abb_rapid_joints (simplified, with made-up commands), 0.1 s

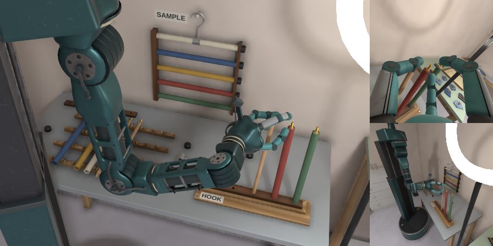R joints 30 0 115 87 -84 25, 537 -23 1067, 97 23 0, 23 -97 0, 37, tips 0 -27 153, 23 14 152, -23 13 153. Torso joints 694. Base. Camera 43 -745 1759, 23 73 -64, 96 -28 2
MoveAbsJ [30.2,0.0,115.3,87.3,-84.1,25.4], v10, fine, tool0;
g_MoveTo 36.9;
Set_thumb [0.0,-26.8,152.5];
Set_index [23.5,13.6,152.4];
Set_middle [-22.8,13.2,152.5];
Set_torso [693.7];
Set_base [0.0,0.0,0.0];

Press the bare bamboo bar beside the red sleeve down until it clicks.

MoveAbsJ [29.7,-0.1,113.0,87.3,-83.6,23.1], v100, fine, tool0;
g_MoveTo 37.0;
Set_thumb [0.0,-26.6,152.5];
Set_index [23.0,13.7,152.3];
Set_middle [-22.9,12.9,152.6];
Set_base [0.2,0.0,0.0];
